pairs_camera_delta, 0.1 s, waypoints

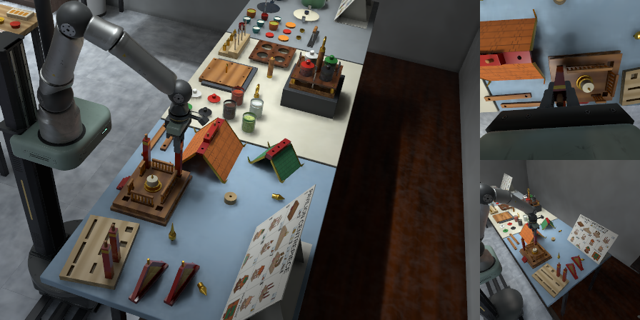R -207 -45 1698, -9 74 66, -28 62 -73, 19. Base. Camera 2149, 10 -74 -66

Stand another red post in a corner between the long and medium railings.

position x=+0 y=+9 z=+7 grip=-19 | base forward=+0 left=+0 turn_left=+0.0
